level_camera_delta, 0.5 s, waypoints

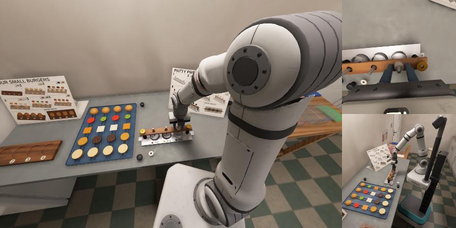R 45 582 366, 0 100 1, 99 0 13, 36. Base. Head 15 52. Camera 684, 0 78 62, 100 0 0

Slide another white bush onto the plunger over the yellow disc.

R576451530500500500510 B500500500
